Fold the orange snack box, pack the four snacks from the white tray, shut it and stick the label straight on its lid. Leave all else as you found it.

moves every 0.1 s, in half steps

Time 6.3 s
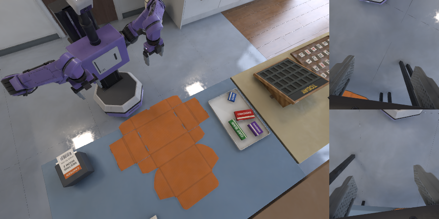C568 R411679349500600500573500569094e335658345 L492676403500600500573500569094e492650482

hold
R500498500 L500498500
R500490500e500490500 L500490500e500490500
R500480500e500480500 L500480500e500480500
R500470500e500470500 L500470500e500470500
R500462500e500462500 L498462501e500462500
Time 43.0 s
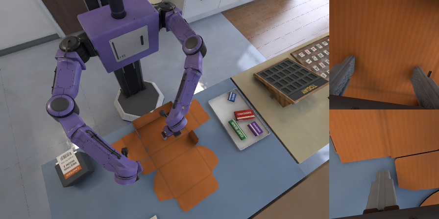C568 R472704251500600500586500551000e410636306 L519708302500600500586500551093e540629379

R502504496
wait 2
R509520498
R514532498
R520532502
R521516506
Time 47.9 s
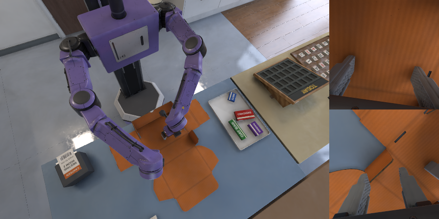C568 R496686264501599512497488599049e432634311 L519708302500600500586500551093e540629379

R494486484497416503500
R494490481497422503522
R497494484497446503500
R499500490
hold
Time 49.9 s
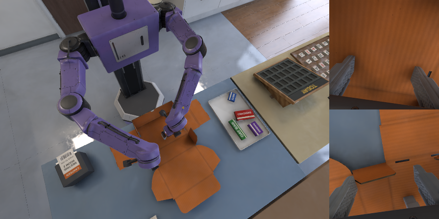C568 R489688270496600507449492585094e421635307 L519708302500600500586500551094e540629379

R469478550508500503500 L500524500
R466488556514500507500
R466498558516500510500e463494497
R467508560516500510500e466500497
R470520554515500508500e469506498
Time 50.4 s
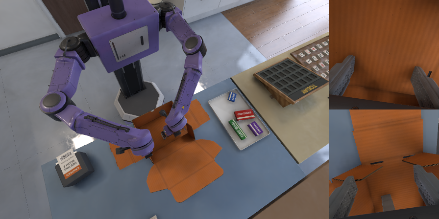C568 R482683282493599512449486585094e409631306 L519708302500600499586500550094e540629379

R477530546e475508498
R482534534
R488536523
R495536510500498500500
R498536501493498495490
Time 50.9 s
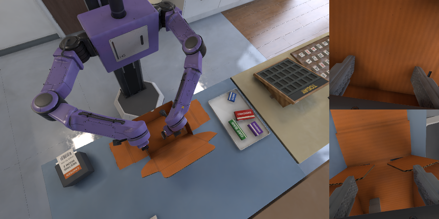C568 R478685289494599509449489585093e402631306 L519708302500600499586500550094e540629379

R502538493490498495500
R504534489493498495487
R508532488495498497500
R511530491496500495486
R515536495499500498500
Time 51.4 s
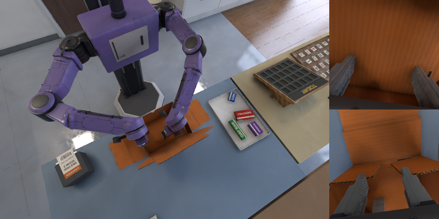C568 R479688288501600499449501586056e398633306 L519708302500600499586500551094e540629379

R516534500500500500488
R513538500
R509532498
hold
hold
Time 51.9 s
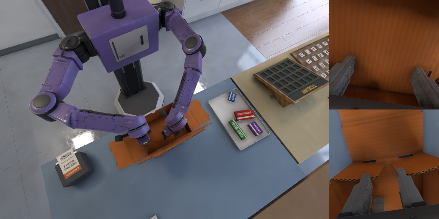C568 R481689289501600498449502586042e399633306 L519708302500600499586500551094e540629379

hold
L502476499
L502428499
L503382497e509438513
Re504518499 L505374503501500502492e513438521
L529404531e539440540
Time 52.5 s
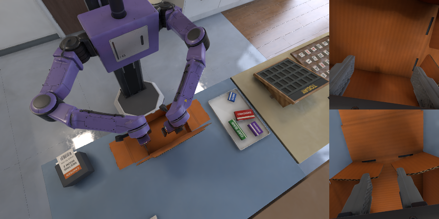C568 R482689289501600498449502586042e399634306 L519691303500600499586500551088e541620382

L554444559503502500481e566446562
L568494579e581466570
R498530494 L564534574e574490565
L542580549e550520534
L520608520503502500500e525542505
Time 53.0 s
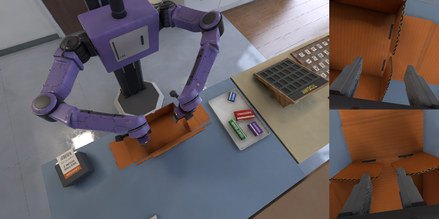C568 R482689289501600498449502586042e399635306 L531689318500600499587500550069e556614395

R499530493 L505600503e508542491
L504574499500500500460e503530492
L503542497500500500460e502518496
L502524496500500500463
L500512494
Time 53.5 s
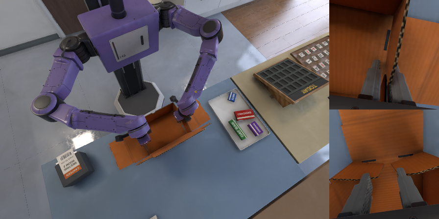C568 R482689289501600498449502586042e399635306 L532704320500600500587500549014e557621393

L500508494500500500485
L502508496
L502510496
L502516496
L502524496
L502532496
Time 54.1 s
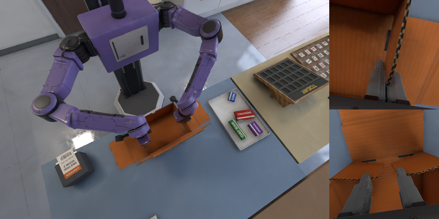C568 R482689289502600498448503586042e399635306 L532705319500600499587501549006e557621393

L502538496
L503542497
R498530491 L503546497
hold
R498524491
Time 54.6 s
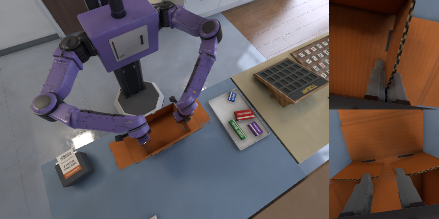C568 R482689289502600498448502586040e399635306 L531706319500600498587501549006e557621393

R494498487
R487470482504502505500
R472456471503518503500
R459456467501536502500
R442476463500558500500e454484508
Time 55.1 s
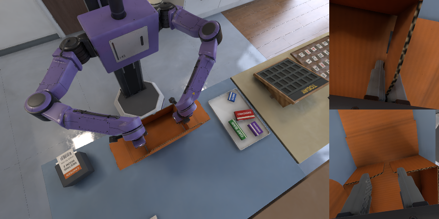C568 R476683286500600500458500591044e395630306 L531708319501600499587500549006e557622393

R434494457500570500493e444492511
R430506452501576502500e445496513
R430510452501578502489e451496513
R431508454501578502500e452496515
R430510455501578502491e455498515
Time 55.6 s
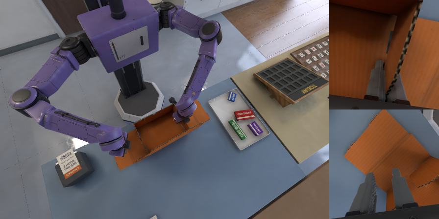C568 R460682276500600500516500599028e383629309 L531708319501600499587500549006e557622393

R431510454500578500500e458498515
R433516455500578500492e462502514
R438530458501576502500e465508514
R446548465501574502489e471514512
R462568474501568502500
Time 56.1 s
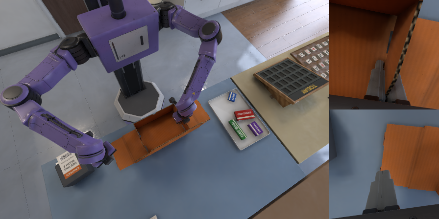C568 R444687267500600500571500570000e374630312 L531708319501600499587500549006e557622393

R477578483500556500500
R488584489500534500500
R492580491
R498556494
R502526496
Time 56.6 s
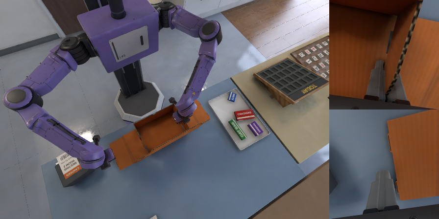C568 R440704264500600500587499549000e373634312 L531708319501600499587500549006e557622393

hold
R503504497
hold
R505506496
R510518497
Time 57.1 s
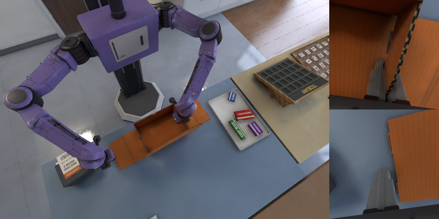C568 R440705264501600500587499549000e373634312 L531708319501600499587500549006e557622393

R516532497
R521528500
R521516503e510512494
Re506508498
hold
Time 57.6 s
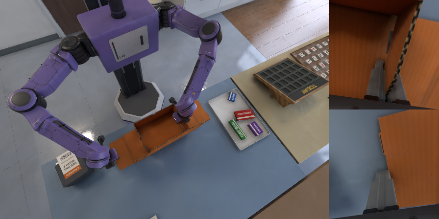C568 R443708265500600500587500549000e376636311 L531708319501600499587500549006e557622392

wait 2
R507502499
R507498499
R507492499
R507484499
R508478501
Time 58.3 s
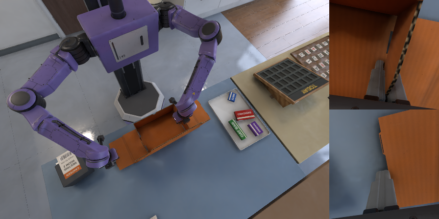C568 R443706265500600500587500549000e376635311 L531708319501600499587500549006e557622393

R511472501
R514468501
R515468503503498497500
R520472504510500484500 L506524500
R522478507518500466500
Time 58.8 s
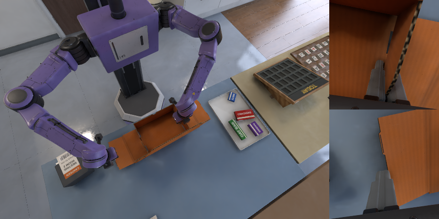C568 R445699266505600503587494549000e375633312 L531708319501600499587500549006e557622393

R528484511525500455500
R533488514528500452500
R541488517528500450500
R548492522530500448500e484526506
R546498516530500448500e493530504
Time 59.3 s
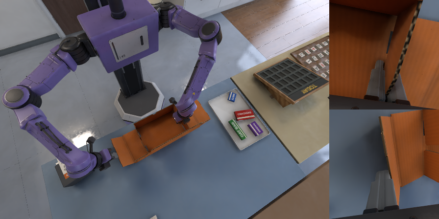C568 R452696270542588524576452544000e369636314 L531708319501600499587500549006e557622393

R540506510528500452500e500530500
R532522504518500466500e504528499
R530538504510500481500e510526497
R532546504e518518493 Le502516496
R531544502
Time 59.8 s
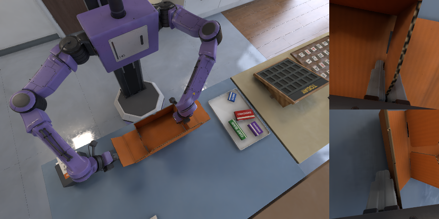C568 R458702272558574533564433537000e371642314 L531708319501600499587500549006e557622393

R521518497
R515488495501500502518 L503524500
R516468494498500504500
R523462496497500508530
R534460503495500510500
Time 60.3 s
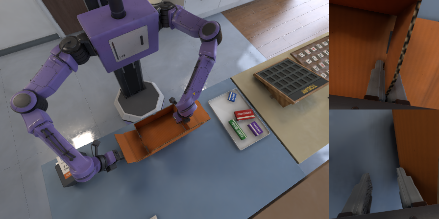C568 R461697271556576532566435538042e373641312 L531708319501600499587500550006e557622393

R547462512495500510514
R561466522 L503524500
R571472531
R575482536e526494488
R574490537e529500488
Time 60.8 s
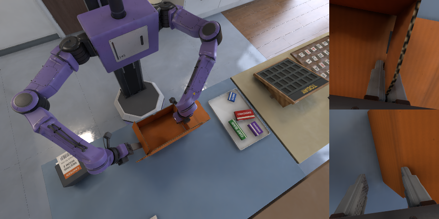C568 R475690278554579530568438540056e378637310 L531708319500600499587500550006e557622393

R568500534500500503500e532502488
R559508529497502505500
R551516525482506516500
R537524518464512528496
R519528507449514533500
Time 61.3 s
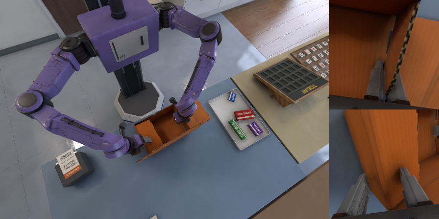C568 R486691284545588515577453544051e384634308 L532708319501600499587500549006e557623393

R507530499444514533497e517462498
R502540496441512532500e526470496
R500560494442508534496e543482492
R502586496452504533500
R507510489504500499500 L506508492501500502500
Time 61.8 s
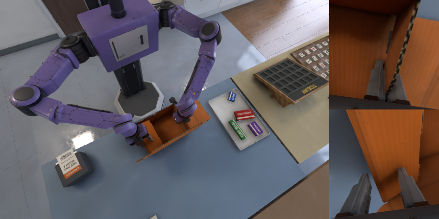C568 R486689285535593485584477549046e386627308 L532708319501600499587500549006e557623392

R505508490501500502500
R505508490
hold
L503508497
R499510496
L500508497
